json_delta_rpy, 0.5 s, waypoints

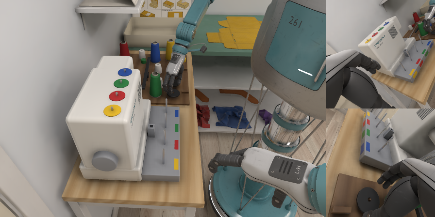R 351 -319 59, 0 0 -100, 85 53 0, 63, tips 15 8 125, 21 86 126, 4 86 125. L 497 237 255, -4 -27 -96, -52 83 -21, 96, tips 15 12 123, 21 -106 124, 4 -106 125. Base. Camera 722 368 624, -31 -68 -66, -91 42 0

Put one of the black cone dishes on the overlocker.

{"right": {"position": {"x": 2.7, "y": 1.9, "z": -30.3}, "thumb": {"thumb_x": 0.2, "thumb_y": -0.4, "thumb_z": 0.0}, "index": {"index_x": 0.0, "index_y": 0.2, "index_z": 0.0}, "middle": {"middle_x": 0.0, "middle_y": 0.2, "middle_z": 0.0}}, "left": {"position": {"x": -0.4, "y": -0.1, "z": -1.1}, "rotation": {"roll": 0.1, "pitch": 0.1, "yaw": 0.0}}}
